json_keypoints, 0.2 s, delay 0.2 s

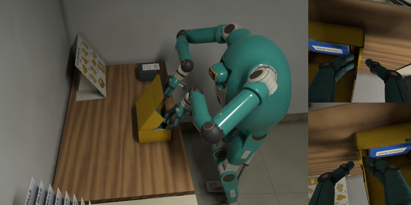R 430 -127 120, 60 2 -80, 6 100 7, 25, tips 0 -22 145, 12 20 147, -12 21 147. L 424 123 120, 59 -1 -81, -9 99 -7, 26, tips 0 22 145, 12 -21 147, -12 -21 147. Base. Camera 548 1348 1238, -4 -78 -62, -100 7 -3
{"right": {"points": [358.2, -129.5, 216.3, 428.4, -149.4, 118.5, 431.0, -104.4, 121.6], "thumb": [0.0, -21.6, 145.4], "index": [11.5, 20.5, 146.5], "middle": [-11.5, 20.8, 146.5]}, "left": {"points": [353.7, 123.6, 217.3, 422.4, 145.6, 118.7, 426.4, 99.9, 122.0], "thumb": [0.0, 22.3, 145.5], "index": [11.5, -21.0, 146.7], "middle": [-11.5, -20.6, 146.7]}, "base": [0.0, 0.0, 0.000]}

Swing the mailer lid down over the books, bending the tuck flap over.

{"right": {"points": [374.6, -185.6, 256.6, 430.9, -221.6, 150.5, 442.2, -150.2, 157.0], "thumb": [0.0, -38.5, 145.4], "index": [11.5, 37.9, 146.5], "middle": [-11.5, 37.7, 146.5]}, "left": {"points": [388.9, 188.3, 248.4, 439.9, 224.2, 139.7, 445.0, 152.2, 142.3], "thumb": [0.0, 38.6, 145.5], "index": [11.5, -37.3, 146.8], "middle": [-11.5, -37.9, 146.7]}, "base": [0.2, 0.1, 0.000]}
